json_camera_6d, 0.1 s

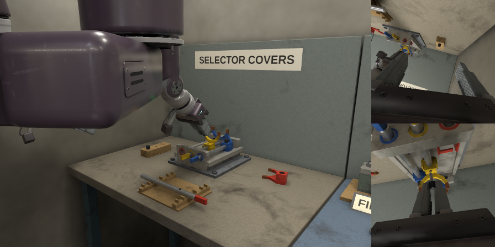R 59 22 914, 47 56 68, -75 -15 65, 12. L -301 13 844, 71 41 57, -60 -5 79, 94. Camera 345, -1 -97 -22
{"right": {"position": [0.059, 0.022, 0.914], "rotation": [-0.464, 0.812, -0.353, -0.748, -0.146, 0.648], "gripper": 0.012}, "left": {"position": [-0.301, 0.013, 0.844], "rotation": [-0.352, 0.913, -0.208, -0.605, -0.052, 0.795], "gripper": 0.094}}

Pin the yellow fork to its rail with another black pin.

{"right": {"position": [0.062, 0.026, 0.915], "rotation": [-0.463, 0.813, -0.353, -0.748, -0.145, 0.648], "gripper": 0.006}, "left": {"position": [-0.301, 0.013, 0.844], "rotation": [-0.351, 0.913, -0.208, -0.605, -0.051, 0.795], "gripper": 0.094}}
